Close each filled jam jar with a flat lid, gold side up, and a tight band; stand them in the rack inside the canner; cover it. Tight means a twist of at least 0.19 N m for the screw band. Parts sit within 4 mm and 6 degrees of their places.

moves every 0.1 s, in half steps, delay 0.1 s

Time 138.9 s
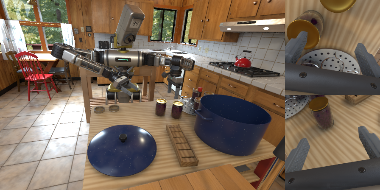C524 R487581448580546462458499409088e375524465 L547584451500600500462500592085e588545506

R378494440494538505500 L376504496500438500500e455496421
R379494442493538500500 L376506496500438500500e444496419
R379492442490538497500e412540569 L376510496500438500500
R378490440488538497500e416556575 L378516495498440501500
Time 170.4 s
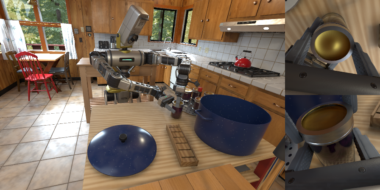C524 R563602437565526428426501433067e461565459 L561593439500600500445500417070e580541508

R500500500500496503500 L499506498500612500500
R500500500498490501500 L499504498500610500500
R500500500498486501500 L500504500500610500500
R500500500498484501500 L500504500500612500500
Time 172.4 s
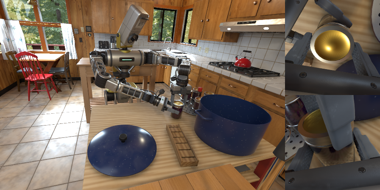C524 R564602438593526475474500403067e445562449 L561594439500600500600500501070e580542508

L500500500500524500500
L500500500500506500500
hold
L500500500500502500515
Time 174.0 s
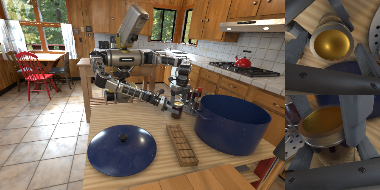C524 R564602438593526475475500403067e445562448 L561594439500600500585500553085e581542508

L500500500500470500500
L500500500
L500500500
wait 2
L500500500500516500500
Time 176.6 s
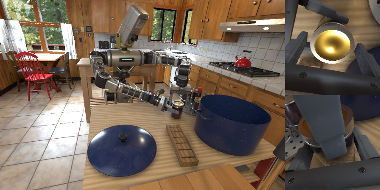C524 R564602438594526476475500403067e445563448 L561594439500600500600500501085e581542508

L500500500500448500500
L500500500500448500500
L500500500500448500500
L500500500500448500500
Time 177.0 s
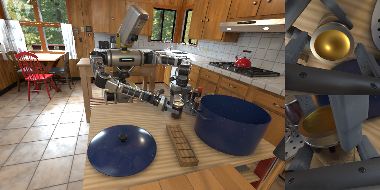C524 R564602438593526476475500403067e445563448 L561594439500600500592500540085e581542508

L500500500500450500500
L500500500500462500473
L500500500500482500500
hold
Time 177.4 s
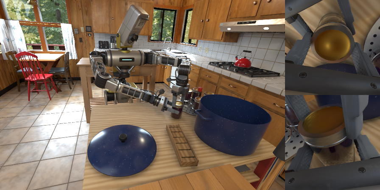C524 R564602438594526476475500403067e445563448 L561594439500600500578500563070e581542508

L500500500500498500500
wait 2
L500500500500516500500
L500500500500534500500
L500500500500544500500
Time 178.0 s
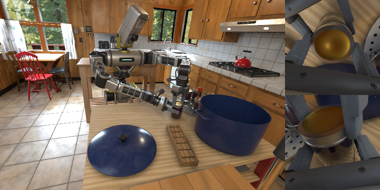C524 R564602438593526473472500404067e446562449 L561594439500600500583500556070e581542508

L500500503502550499500
L500500503502548499500
L500500500500546500500
L500500500500546500500
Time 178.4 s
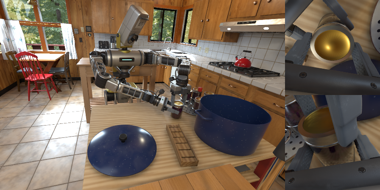C524 R564602438593526474473500404067e445563449 L561594439500600500597500526070e581542508

L500500500500544500500
L501500502502548499500
L501500502502546499500
L500500500499530498500
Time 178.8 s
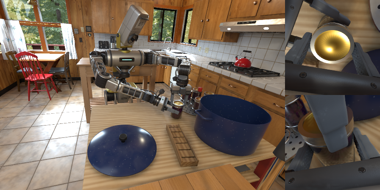C524 R564602437593526474473500404067e445562449 L561594439500600500600500493071e581542508

hold
hold
hold
L500500500500502500515
hold
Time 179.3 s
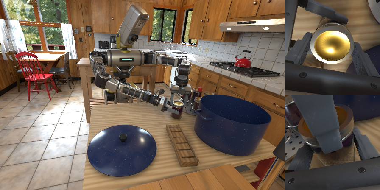C524 R564602438593526475474500404067e445563449 L561594439500600500600500491077e581542508

hold
hold
L500500500500488500500
L500500500500468500500
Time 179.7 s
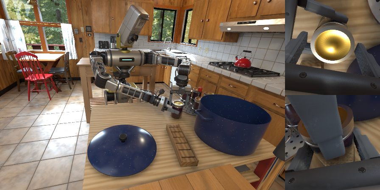C524 R564602438594526476475500403067e445563449 L561594439500600500600500491085e581542508

L500500500500454500500
L500500500500448500500e499494498
L500500500500448500500
L500500500500448500500
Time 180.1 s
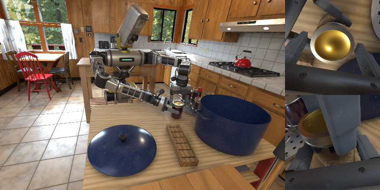C524 R564602438594526476475500403067e445563449 L561594439500600500597500526085e581541508

L500500500500448500500
L500500500500448500500
L500500500500460500473
hold
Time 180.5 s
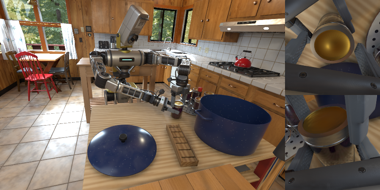C524 R564602438594526476475500403067e445563449 L561594439500600500578500562071e580542508

hold
hold
hold
hold
L500500500500516500500
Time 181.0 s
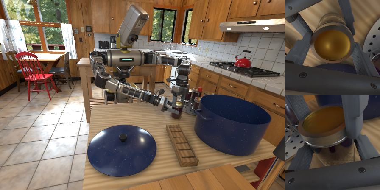C524 R564602438594526476475500403067e445563448 L561594439500600500578500563069e580542508

L500500500500534500500
L498500501500546500500
L498500504500550500500
L500500503502548499500
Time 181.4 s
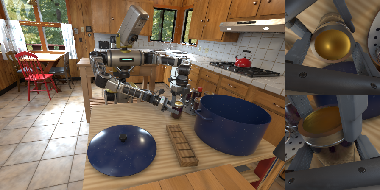C524 R564602438593526474473500404067e445562449 L561594439500600499591500541071e581542509

L500500500502548499500
L500500500502546499500
L501500502500546500500
L501500502500546500500
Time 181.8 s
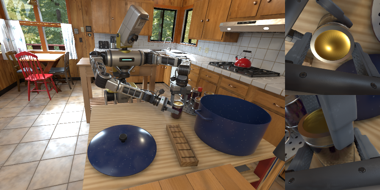C524 R564602437593526473472501404067e446562449 L561594439500600500599500511071e581542508

L502500499500544500500
L502500499500530500500
L500500500
hold
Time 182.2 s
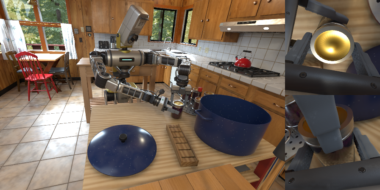C524 R564602437593526475474500404067e445563449 L561594439500600500600500491070e581542508

hold
hold
R500500503500498500522
hold
hold
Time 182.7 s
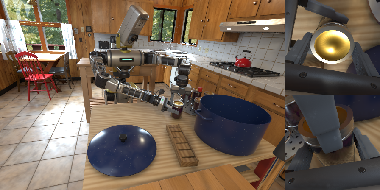C524 R564602438593525475474500403089e445563449 L561594439500600500600500490070e581542508

hold
hold
hold
R485496503 L501476502
R470492507 L504452505500498500500
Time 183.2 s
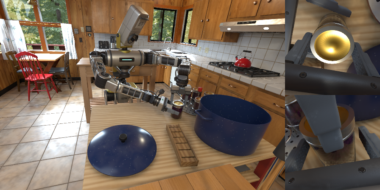C524 R564602438594525475475500403089e444562448 L561594439500600500600500490070e581541508

R458486510 L514426519500484500500
R452484512 L532414541500468500500
R458488513 L554420565499450498500e536466567
R467492512 L568436584499436498500e542472586
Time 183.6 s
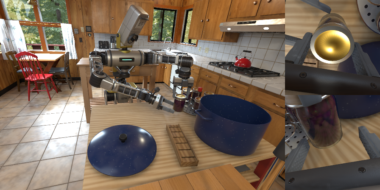C524 R554599440593526475474500403089e435559444 L566578445500600500600500507070e585535516

R482494506 L572446593500430500500
L570448590501432502500
L556458571501444502500
L538470549500462500500
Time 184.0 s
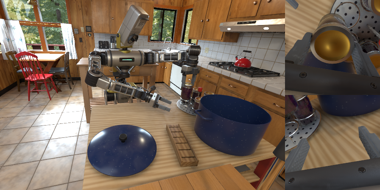C524 R551598441593526475474500403089e433558443 L582567464500600500584500555070e592532534

L518484524500482500500
L506492508500494500500
hold
hold
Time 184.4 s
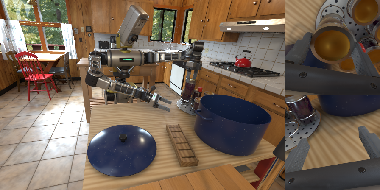C524 R551598441594526475475500403089e433559443 L585564469500600500576500565070e593532537

L500518500
L498540501
L498562501
L498572501
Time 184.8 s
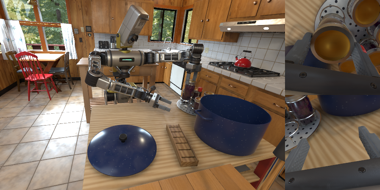C524 R551599441594526475475500403089e433559443 L585571469500600500576500565070e594535539

L498572501
L500562500
L500550500
L500540500
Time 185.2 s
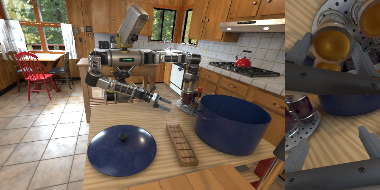C524 R551598441594526475475500403089e433558443 L585586469500600500576500565070e594540540

L500528500
L498516501
L498506501
hold
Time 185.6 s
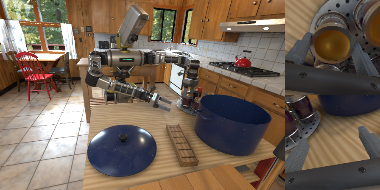C524 R551598441594526475475500403089e433558443 L585592469500600500576500565070e594542541

hold
L500502500500500500515
hold
hold
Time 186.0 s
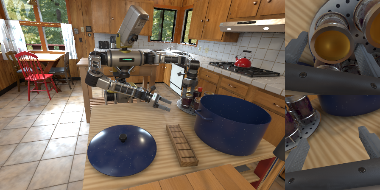C524 R551598441594525475475500403089e433559443 L585592469500600500576500565085e594542541

hold
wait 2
L500480500
L500454500
L500426500e498472497
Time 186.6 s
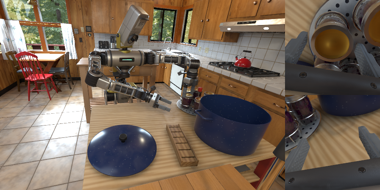C524 R551598441594525475475500403089e433559443 L585587469500600500576500565085e594540540

L500410500e496464491
L500420500
L500444500
L500472500
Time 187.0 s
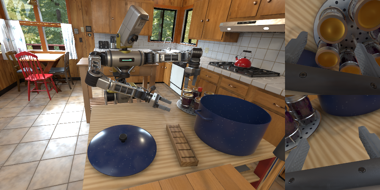C524 R551598441594525475475500403089e433559443 L585571469500600500576500565085e593534539

hold
hold
hold
B500500496
B500500483
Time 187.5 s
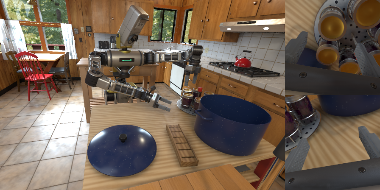C524 R551598441593526475474500403089e433559444 L585570469500600500576500564085e593534538

B500500467
R496500498 L498500497 B500500451
B500500441
R499500498 B500500435
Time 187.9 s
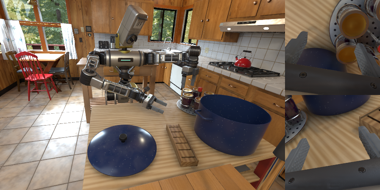C524 R535598430589526463461500408089e419559449 L573570453500600500584500554085e591534520

R500500500 L499500498 B500500435
B500500440
L500500500 B500500451
B500500465
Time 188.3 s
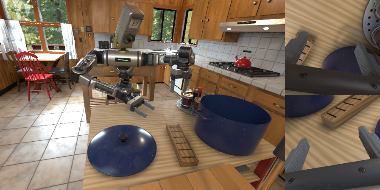C524 R513598419581525447445500416089e402559458 L554570435500600500593500537085e584534498

R503500500 L502500503 B500500482
R503500500
R504500502 L504500502
hold
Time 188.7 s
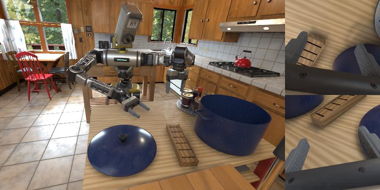C524 R510598418579525445443500418089e400559460 L551570432500600500594500535085e583534494

hold
L501500502500496500495
L515500514493476500500
L532502527486454501500
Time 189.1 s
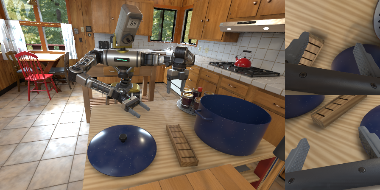C524 R510599418579526445443500418089e400559460 L553570433500600498591501542080e584535497

L550502542476428505500
L563500553470406509495
L569500558466398515500
L568500560466398522495
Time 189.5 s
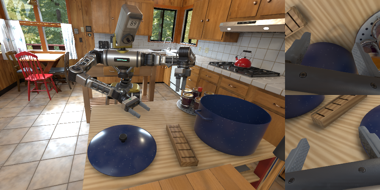C524 R510598418579525445443500418089e400559460 L566570444502597477547520586075e593540519

L568500560467400529500
L567500558466404535495e495536632
L569500558465406540500e482540632
L568500560464408546495e468544627
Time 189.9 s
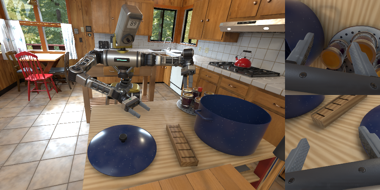C524 R510598418579525445443500418089e400559460 L581570457504588454471545584065e593547548

L568498560463412551500e456548620
L568498560464416556495e447554605
L568498560463420561500e440560591
L568504560464424566495e438556575
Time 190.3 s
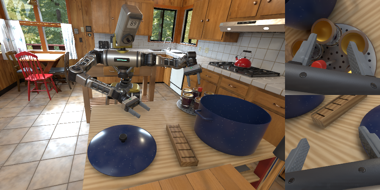C524 R510598418579525445443500418089e400559460 L595570470506574433413536532055e582559572

L561524554467434563500e437558560
L552544544470448554500e438558545
L532554527482470533500e456544527
L511550512494490512500
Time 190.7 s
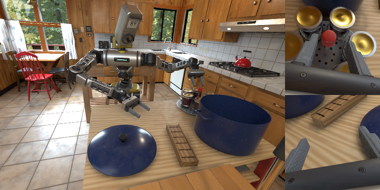C524 R510598418579525445443500418089e400559460 L606578480508561421400501491050e569570582

L501530502
L500510500
hold
hold
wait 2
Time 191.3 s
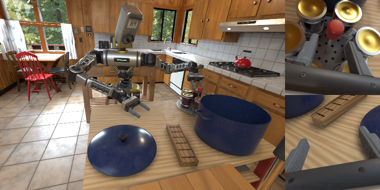C524 R510598418579525445443500418089e400559460 L606582480508561421400500490050e568572582

hold
L501498502
hold
L500500500
hold
L500502497
L501514487
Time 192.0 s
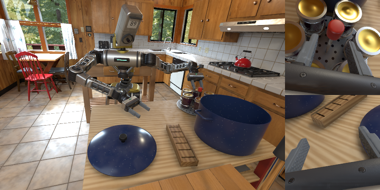C524 R510598418579525445443500418089e400559460 L606582480508561421400500491050e568572582

L501528477500498500500
L503536470
L503536470e510510483
L502526479
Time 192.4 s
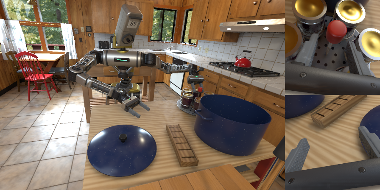C524 R510598418579526445443500418089e400559460 L607588475508561421401500490050e570573580

L501516487
L501506494
hold
hold
